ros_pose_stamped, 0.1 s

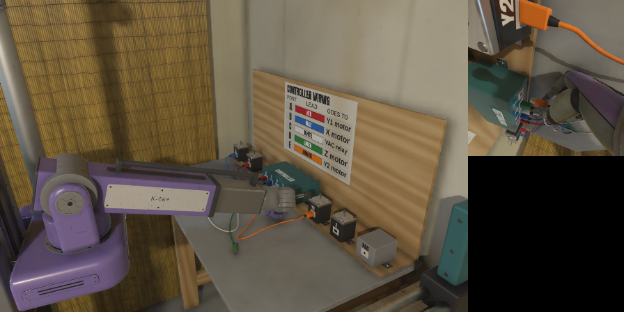R 695 248 48, 29 96 0, -4 1 -100, 0, tips 15 37 123, 16 61 122, 7 33 71, -8 29 64, -17 31 57. Base. Camera 195 -793 716, 28 88 -39, 95 -32 -4
pose: {position: {x: 0.6948, y: 0.2476, z: 0.0481}, orientation: {x: -0.699, y: 0.117, z: -0.088, w: 0.700}}
gripper: {position: 0.0000}
thumb: {thumb_x: 0.0154, thumb_y: 0.0369, thumb_z: 0.1229}
index: {index_x: 0.0159, index_y: 0.0611, index_z: 0.1220}
middle: {middle_x: 0.0067, middle_y: 0.0325, middle_z: 0.0705}
ring: {ring_x: -0.0079, ring_y: 0.0291, ring_z: 0.0644}
little: {little_x: -0.0169, little_y: 0.0310, little_z: 0.0568}
base: {forward: 0.0000, left: 0.0000, turn_left: 0.000}

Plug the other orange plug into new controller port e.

pose: {position: {x: 0.6994, y: 0.2479, z: 0.0466}, orientation: {x: -0.699, y: 0.115, z: -0.090, w: 0.701}}
gripper: {position: 0.0003}
thumb: {thumb_x: 0.0166, thumb_y: 0.0468, thumb_z: 0.1189}
index: {index_x: 0.0169, index_y: 0.0539, index_z: 0.1200}
middle: {middle_x: 0.0067, middle_y: 0.0325, middle_z: 0.0723}
ring: {ring_x: -0.0082, ring_y: 0.0290, ring_z: 0.0635}
little: {little_x: -0.0160, little_y: 0.0311, little_z: 0.0589}
